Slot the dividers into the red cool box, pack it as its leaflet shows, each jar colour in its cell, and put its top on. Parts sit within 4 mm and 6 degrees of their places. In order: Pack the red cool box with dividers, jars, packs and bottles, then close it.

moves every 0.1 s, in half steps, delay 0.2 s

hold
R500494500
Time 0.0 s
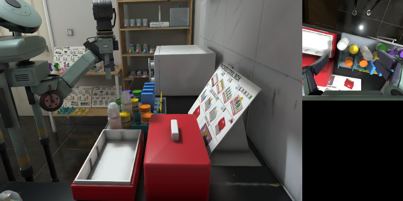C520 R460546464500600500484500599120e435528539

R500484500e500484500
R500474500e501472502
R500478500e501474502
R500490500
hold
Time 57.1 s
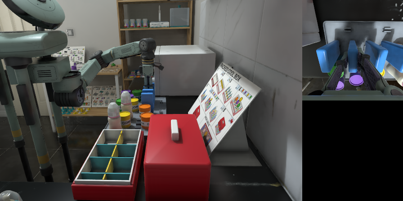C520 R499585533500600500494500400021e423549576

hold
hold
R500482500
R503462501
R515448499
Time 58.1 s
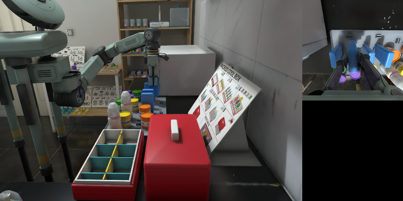C520 R508572532499600499494499400020e430542571

R600514489
R591528488
R569544491
R547556495
R523552499
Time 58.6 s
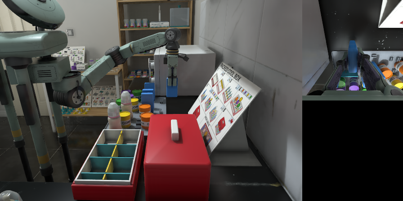C520 R533575529499600499494499400020e451541560

R506540500
R501522502
hold
hold
hold
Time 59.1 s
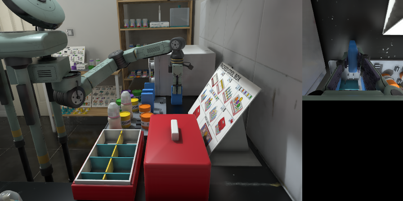C520 R537585529500600500494500400020e456546560

R500504500
R500508500
R498510501
R498508501
R500506500
R500500500
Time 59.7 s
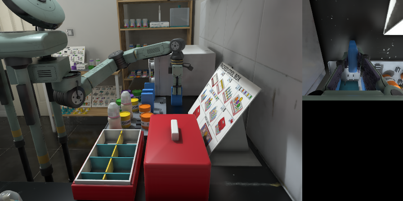C520 R537586529500600500494500400020e455547560

hold
hold
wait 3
R500500500500502500510
hold
hold
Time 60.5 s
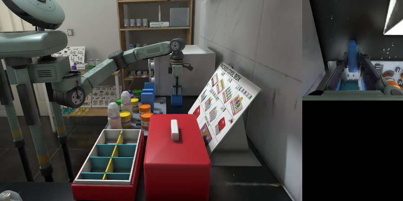C520 R537586529500600500494499400020e455547560

hold
hold
hold
R500488500
R500470500
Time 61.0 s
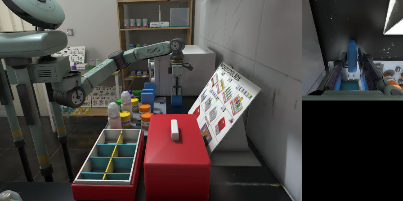C520 R537586529500600499493499400030e455547560

R499448498
R496432499
R482434502500490500500
R460450505500474500500
R443468507500458500497
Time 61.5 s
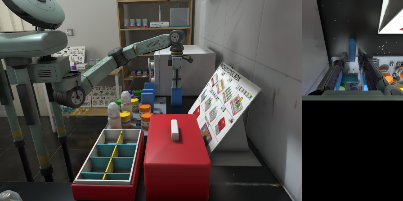C520 R536574528500600499494499400030e456542558

R439482506501448502500
R442494505501444502496
R444500504501440502500
R447502505499440503500
R451502504498440501500
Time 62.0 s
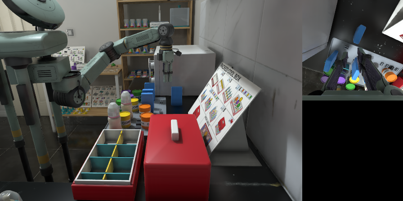C520 R522568530500600500537500407026e443535562

R453504504498440501496e457498517
R453506504501442502500e463512521
R451508504501442502497
R449510505499442503500e455504516
R444514504498442501500e455516522
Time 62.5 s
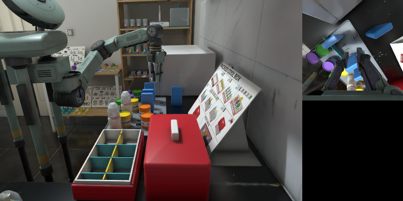C520 R508569531500600500580500441021e430533567

R441524506500442500500e454528526
R442536505501450502500e454534526
R447552505499462503500e455534522
R463554504499478503497e463526517
R482548502
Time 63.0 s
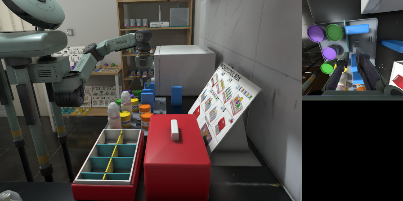C520 R493576532500600500599500487020e417538572

R496534499500498500500
hold
R500502500
hold
hold
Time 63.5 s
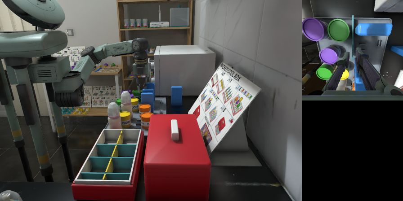C520 R489585533500600500600500494017e412542575

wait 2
R501516502
R501534502
R501544502
R500544500
R500536500
R500526500
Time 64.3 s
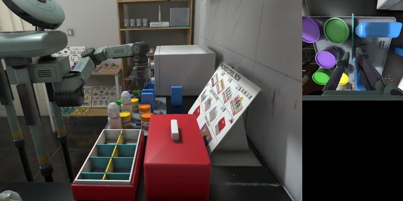C520 R489591533500600500600500494017e412545576

R500512500
R500504500
hold
R500500500500500500483
hold
hold
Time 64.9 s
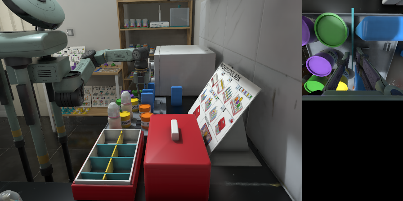C520 R489597533500600500600500494017e411547577

hold
hold
hold
hold
hold
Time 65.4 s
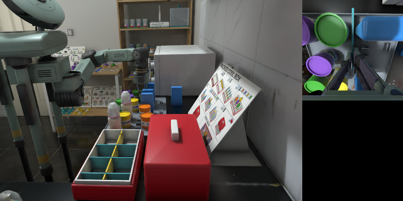C520 R489597533500600500600500494003e411547577

hold
hold
R500478500
R500454500
R500422500
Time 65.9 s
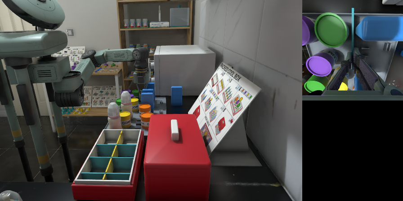C520 R489597533500600500600500494003e411547577

R500400500e507460483
R499388498e513462483
R500392494e524470483
R496408476501504502500e533480486
R490428453501510502500e532476483
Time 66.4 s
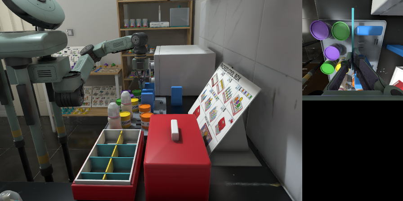C520 R489575533500600500600500494003e412539573

R482446424500520500500e533472478
R476462400500532500500
R473480384500544500500
R472492374498554501500
R472500376499558503500
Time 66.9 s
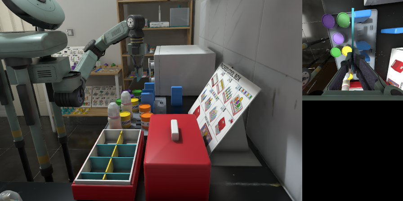C520 R486556517500600500598500479003e421532568

R474502380499560503500e579492465
R474504382498562501500e583494459
R473504384498562501500e581492451
R473504384498562501500
R473506384498562501500e596502429
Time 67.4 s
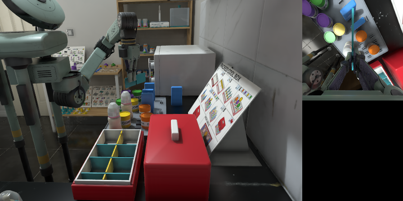C520 R479556485500600501574501432003e439527559

R474506382496560501500e605514418
R472510376496560501500e595506402
R472518374497554499500e591514391
R471526379497548499500e584522387
R476542394498538501500e559518402
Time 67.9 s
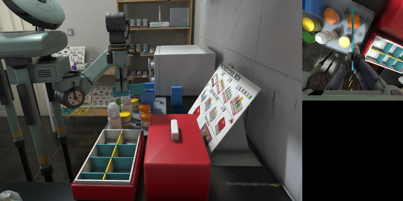C520 R471557453499600500525501403003e464526537

R482554415498526501500e538512426
R487564443497514499500e533526453
R492572465497506499500e540552467
R498566482e532552483
R500546494e516530497
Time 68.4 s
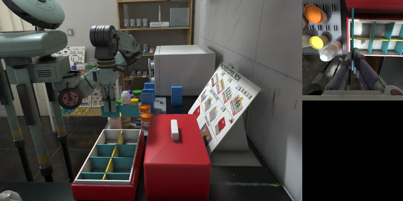C520 R465569427500600501495501400003e479531513

R500522500
R500508500
hold
R500500500
hold
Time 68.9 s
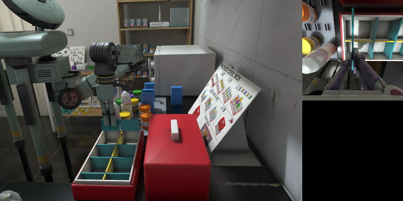C520 R465579425500600500494500400003e484538511

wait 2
R500504500
R498516501
R500528500
R500534500
R500536500
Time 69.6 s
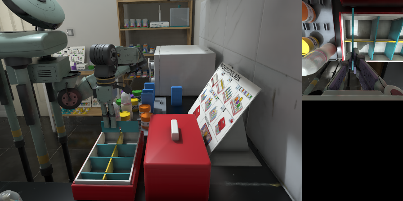C520 R464582425500600500494500400003e484539511

R500538500
R500534500
R500526500
R500520500
R498516501
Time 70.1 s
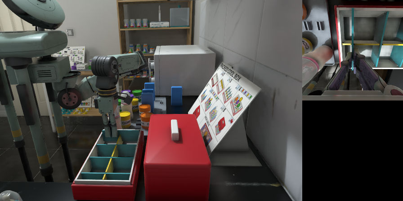C520 R465591425500600500494500400003e485542512

R500512500
R500506500
hold
hold
R500502500500500500510
R500502500500500500508
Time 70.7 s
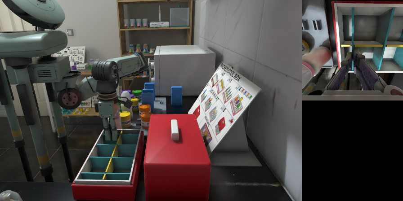C520 R464594425500600500494500400003e486544512

hold
hold
R500488500
R500468500
R500442500e494484496
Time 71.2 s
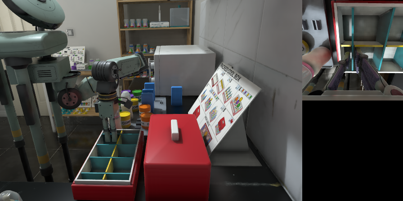C520 R464594425500600500494500400014e486544512

R501418504
R501406515
R498412532
R497422552501498502505
R499438572501496502500e478494554
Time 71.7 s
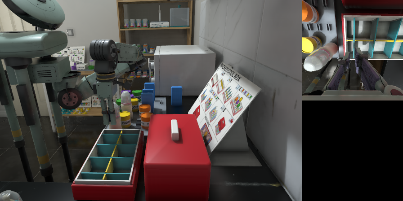C520 R464575427500600499494499400014e483538513

R499454589502496499514e477508569
R497468602502494499500e472518584
R498482611503492501514e451510599
R498492613503492501500e432504610
R496498611503492501517e422506607
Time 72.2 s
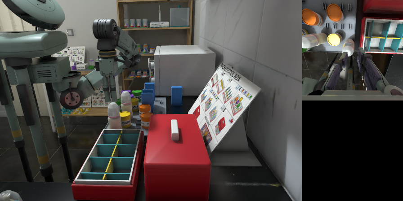C520 R464562449500600499498499400029e476537529

R496500613503492501500e403504607
R496502613501492502516e381498602
R496504613502492499500e363496593
R496508611502492499514e358498578
R497514609503492501500e358502561
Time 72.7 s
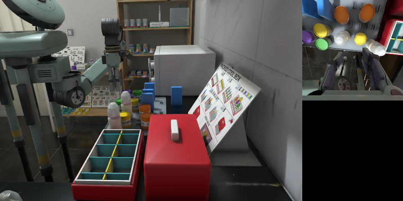C520 R463561480499600499505499400057e453539558

R498526604501494502510e358506549
R498540594500496500500e379518535
R499554577502496499500e398518522
R499564551e427522514
R498562530e442510505
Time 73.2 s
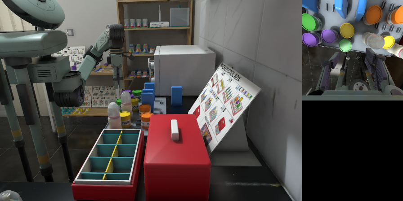C520 R462568507499600499511499401071e415541574

R498550513e462500500
R499532504e483500500
R500514500e496504501
hold
hold
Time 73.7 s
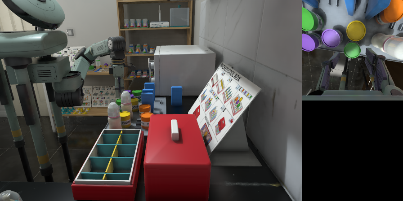C520 R462581513499600500512500401071e402544576

R502512499
R502526499
R500532500
R500532500
R500526500
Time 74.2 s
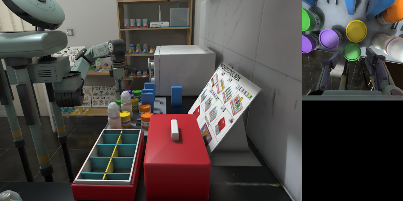C520 R462585513499600500512500401071e402545577

R500520500
hold
hold
R500500500
R500500500500500500476
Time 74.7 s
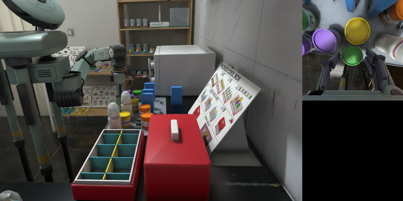C520 R462590513500600500512500401071e402548577

hold
hold
hold
hold
hold
hold
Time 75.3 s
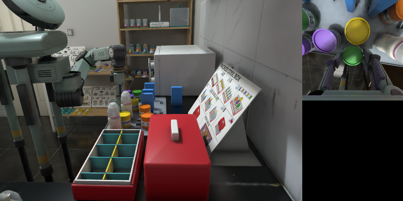C520 R462590513500600500512500401056e402548577

hold
hold
hold
R500480500
R500454500
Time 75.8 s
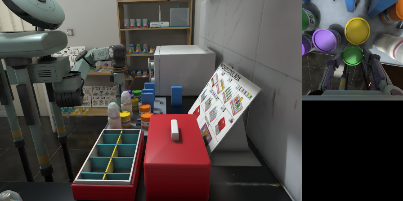C520 R462590513500600500512500401056e402548577

R500422500
R500400500
R501398496
R501402485e535464484
R501416466e564478489
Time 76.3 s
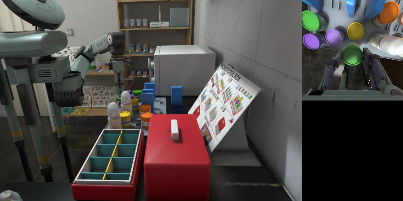C520 R462572513500600499512499401055e402542575

R501426447e583478482
R499442424e587466470
R499458403e581454458
R500474384e591452446
R500488371e594452434
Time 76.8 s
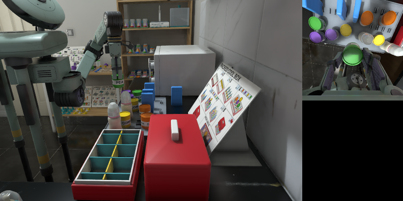C520 R462552499500600500512500401055e418533570

R500498369498498501500e608466427
R499502367e631486413
R498506365e640502397
R500508365497498499500e634512380
R499508367e612514371
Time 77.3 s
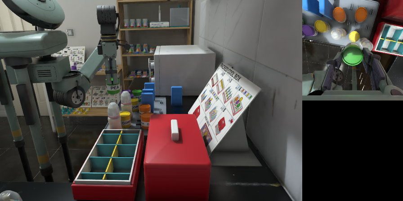C520 R462550465499600500513500401055e446522551

R499506367e593514363
R499506367e574516358
R498508365e555512359
R498510365497498499500e539514360
R500510365e520508366
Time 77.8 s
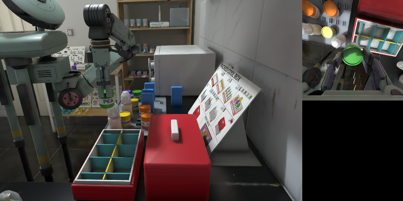C520 R461551433499600500513500401055e474525515

R500518369e501502379
R500524377e500516384
R501536392e506536394
R502548406e502536415
R501562430
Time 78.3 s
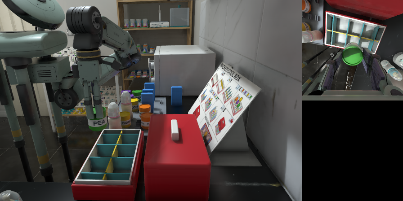C520 R461556394499600500514500401055e479527479

R500568451
R502562474500498500500
R503546490
R503524497
hold
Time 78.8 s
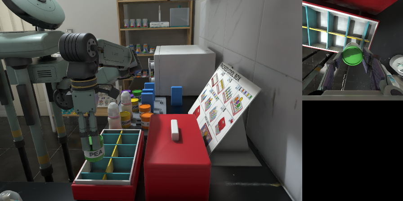C520 R461571380500600500515500401056e480535465

hold
R501500502
R501504502
R500516500
R500532500
R500544500
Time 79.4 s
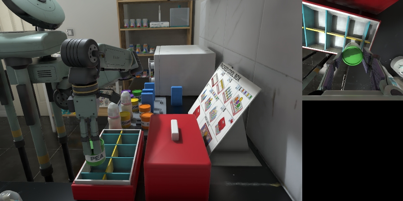C520 R461574380500600500515500401056e481537465

R500548500
R500540500
R501530502
R500520500
R500516500
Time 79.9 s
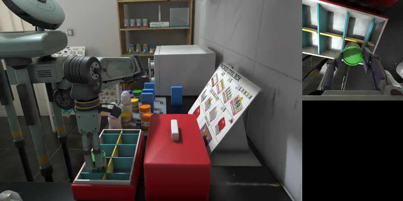C520 R461584380500600500515500401055e483541466

hold
hold
hold
R500502500500500500511
hold
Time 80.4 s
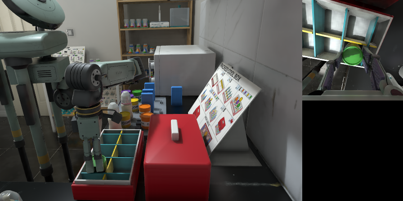C520 R461588380500600500515500401056e484542466

hold
hold
hold
hold
R500488500e501504497
R501470502e497494499
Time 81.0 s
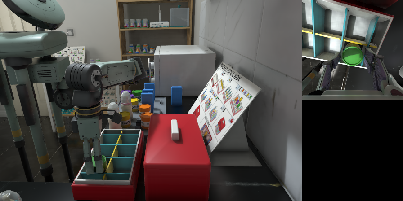C520 R461588380500600500515500401067e484542466

R502452512
R505438532
R507434557500496500500
R508442578500492500500
R510454592500490500500
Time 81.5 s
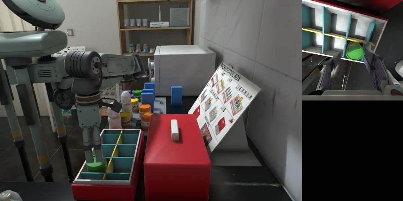C520 R461579383500600500515500401067e483539469

R511460600500490500500e506490591
R512468602503488501503e503496590
R512474604503484501500e498498594
R513474606503484501500e493500597
R513476607503484501500e489504597
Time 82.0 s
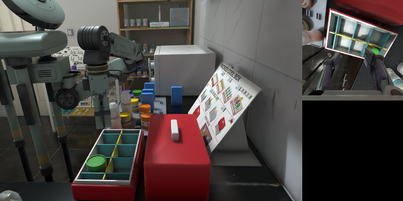C520 R464566408500600499524499403067e484534491

R513478606503484501500e484508594
R513480606503484501500e479512594
R512484608503484501500e475516593
R512490608503484501500e459508603
R512504602503488501500e448504602
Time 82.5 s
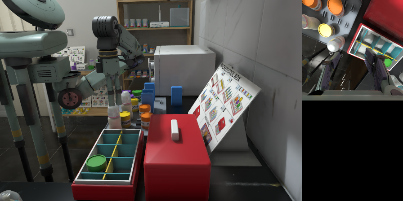C520 R467559436500600499538499408070e480536518

R510518592503490501500e442504596
R509534575502492499500e446510582
R507552559e456522570
R505566540501498502500e460518556
R503576522e471518539
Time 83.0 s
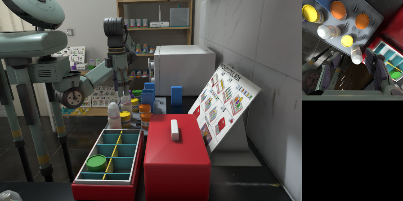C520 R470562462500600499548499413070e467538544

R499570511
R499554503
R500532500
hold
R500502500
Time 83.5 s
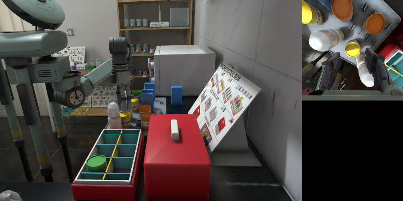C520 R471580468499600500549500413070e462544554

hold
hold
R500512500
R502526499
R502532499
R500534500
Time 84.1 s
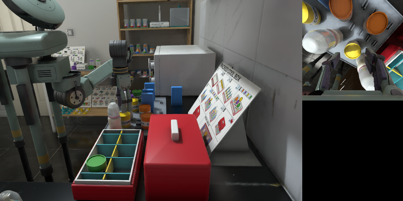C520 R471582467499600500549500413070e462546554

R500528500
R500520500
R500510500
hold
hold
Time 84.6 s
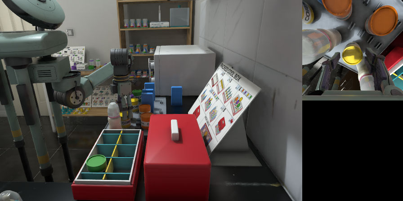C520 R471590467499600500549500413070e462549555

R500500500500500500477
hold
hold
hold
hold
